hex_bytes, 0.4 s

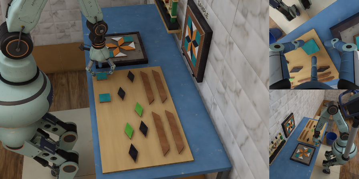R -151 969 1146, 0 100 0, 77 0 64, 61, tips 0 -38 141, 34 20 141, -33 19 140. Base. Camera 1003, 1 69 73, 100 -1 0

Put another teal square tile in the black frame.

7FE801857800800800A308008227F97CA7E67F982E7E47F8800800800
